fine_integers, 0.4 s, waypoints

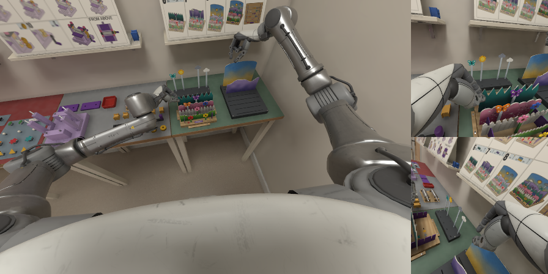R 785 -220 230, 2 30 -95, 76 62 21, 4, tips 16 36 134, 17 65 135, 7 47 80, -11 43 71. L 651 81 111, 21 -60 -77, -98 -18 -12, 0, tips 18 -47 134, 18 -58 135, 7 -49 68, -11 -46 60. Base. Camera 123 -7 620, 50 -5 -86, -11 -99 0
78535,-21986,22982,-12549,-27302,-4265,359,1619,3614,13398,1682,6498,13506,710,4688,7964,-1063,4331,7123,65095,8113,11121,20234,-17496,8325,0,1804,-4721,13355,1796,-5813,13510,686,-4862,6756,-1066,-4611,6047,0,0,0

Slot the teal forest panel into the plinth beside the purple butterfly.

78520,-21996,22998,-12545,-27295,-4277,268,1657,3636,13354,1648,6485,13501,707,4683,7968,-1070,4383,7063,65116,8311,10321,20232,-17479,8363,0,2204,-8623,10957,2688,-1612,10709,683,-4857,6736,-1063,-4561,6041,17,-49,4
